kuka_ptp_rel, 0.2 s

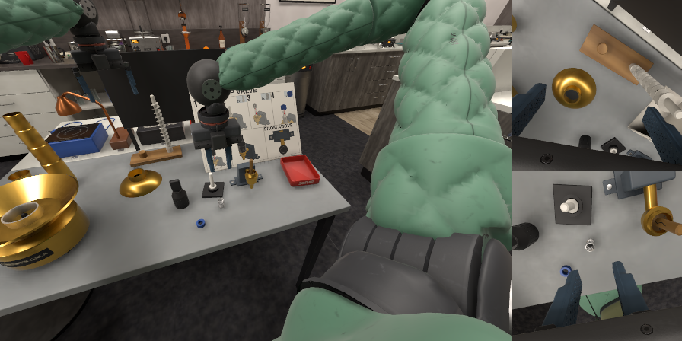R joints -34 124 44 138 112 -72 88, 506 -249 160, 0 1 -100, -36 -93 0, 36. L joints 107 8 -91 64 104 -98 56, 901 -111 281, 0 0 -100, 0 -100 0, 110. Torso joints 465. Camera 128 -58 476, 60 -50 -63, -64 -77 0

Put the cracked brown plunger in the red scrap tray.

R: PTP_REL {A1 3.45, A2 -5.24, A3 -1.55, A4 -0.34, A5 0.25, A6 -4.69, A7 -3.80}
L: PTP_REL {A1 -0.01, A2 -0.02, A3 -0.01, A4 -0.05, A5 0.00, A6 0.00, A7 -0.03}
